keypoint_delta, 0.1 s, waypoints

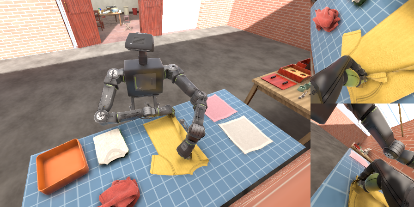R 125 791 745, 53 82 20, 77 -57 29, 0, tips 15 36 125, 20 50 125, 4 51 126, -13 47 121, -28 49 109. L 186 794 432, 38 90 21, 80 -43 42, 0, tips 15 -38 126, 22 -51 126, 5 -52 126, -12 -47 122, -27 -49 109. Base. Camera 1607, 0 68 74, 100 0 0

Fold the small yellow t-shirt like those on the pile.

R497495499474518489525481509t500485499i501521500m500519499r499521501l500523500 L497497499527486513474514485t501517498i499479499m499482499r500477500l500477500 B500499500
